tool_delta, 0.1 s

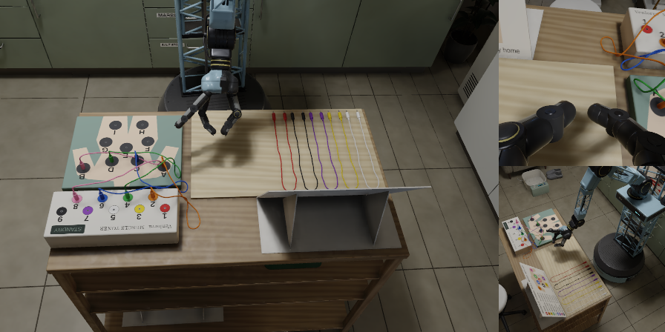R -36 1032 922, 0 71 -70, -100 -6 -6, 12, tips 0 -19 176, 30 121 161, 0 16 178, -30 122 159. Base. Camera 1970, 5 80 60, 100 -6 0

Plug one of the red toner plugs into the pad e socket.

R479457482500490500501t500500500i500504497m500501500r500504496 B500500500
